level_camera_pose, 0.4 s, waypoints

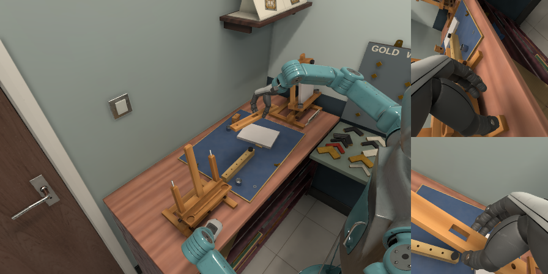R 196 586 853, -12 98 -17, -57 7 82, 32, tips 15 21 124, 23 68 125, 7 68 125. L -37 815 425, -25 95 19, -53 3 -84, 43, tips 15 -18 124, 24 -76 126, 6 -76 126. Base. Camera 1696, -4 64 77, 100 6 0
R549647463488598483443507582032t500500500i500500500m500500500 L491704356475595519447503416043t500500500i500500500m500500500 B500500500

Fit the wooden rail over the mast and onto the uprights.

R536619460489598481449512585017t502520495i499491498m500493498 L491704356475595519447503416044t500501500m500499500 B500500501
